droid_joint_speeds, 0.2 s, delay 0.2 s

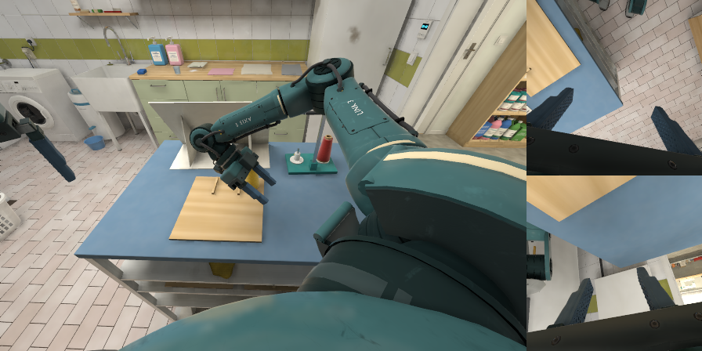R joints 102 44 -122 95 -65 114 21, 339 -313 137, -69 -35 -63, 46 -89 0, 62. L joints 116 22 -94 86 -66 98 -115, 460 69 318, 0 0 -100, 0 100 0, 110. Torso joints 435. Base. Head -44 42. Camera 90 -58 510, 54 -52 -67, -69 -72 0

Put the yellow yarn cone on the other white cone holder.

[0.11, -0.22, -0.15, 0.10, -0.79, -0.06, -1.03, 0.43, 0.00, 0.00, 0.00, -0.01, 0.00, 0.01, -0.01, 0.00, -0.004, 0.000, 0.000, 0.00, 0.00, 0.00]
